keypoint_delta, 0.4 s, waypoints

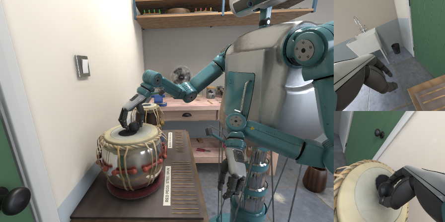R -151 246 653, -1 100 -1, -88 -1 -48, 42, tips 15 17 124, 21 74 125, 5 74 125. L 167 386 421, -34 94 -4, -11 0 99, 11, tips 15 -29 125, 15 -65 126, 6 -44 74. Base. Camera 526, -1 27 96, 100 3 0

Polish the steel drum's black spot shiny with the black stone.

R481510452490498496516500511t503542486i499474492m499486496 L498500500502501495501501504t500500500i500500500m500500500 B500500500
